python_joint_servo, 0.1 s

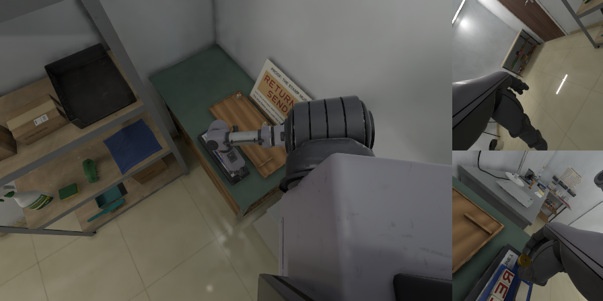R joints -21 29 96 57 -101 -132, 157 -375 862, -3 3 -100, -70 72 4, 24, tips 15 25 124, 22 65 125, 5 63 125, -11 40 66, -27 38 60. L joints -34 5 123 146 57 -149, 276 281 933, -1 34 -94, -92 -37 -12, 96, tips 15 12 123, 26 -105 124, 5 -106 125, -16 -106 122, -40 -102 103. Torso joints 661. Base. Head -83 66. Camera 167 -59 1751, 5 -40 -91, -99 -12 0
right.servo_j([-0.368, 0.512, 1.676, 1.000, -1.763, -2.311])
right.gripper.move(0.024)
right.move_thumb(0.015, 0.025, 0.124)
right.move_index(0.022, 0.065, 0.125)
right.move_middle(0.005, 0.063, 0.125)
right.move_ring(-0.011, 0.040, 0.066)
right.move_little(-0.027, 0.038, 0.060)
left.servo_j([-0.602, 0.079, 2.152, 2.549, 1.000, -2.601])
left.gripper.move(0.096)
left.move_thumb(0.015, 0.012, 0.123)
left.move_index(0.026, -0.105, 0.124)
left.move_middle(0.005, -0.106, 0.125)
left.move_ring(-0.016, -0.106, 0.122)
left.move_little(-0.040, -0.102, 0.103)
torso.move(0.661)
base.move(0.000, 0.000, 0.000)
head.move(-1.449, 1.151)

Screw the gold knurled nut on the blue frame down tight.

right.servo_j([-0.507, 0.669, 1.706, 1.318, -1.371, -1.958])
right.gripper.move(0.007)
right.move_thumb(0.016, 0.039, 0.121)
right.move_index(0.021, 0.058, 0.123)
right.move_middle(0.005, 0.058, 0.122)
right.move_ring(-0.011, 0.040, 0.063)
right.move_little(-0.027, 0.038, 0.057)
left.servo_j([-0.602, 0.080, 2.153, 2.548, 1.000, -2.601])
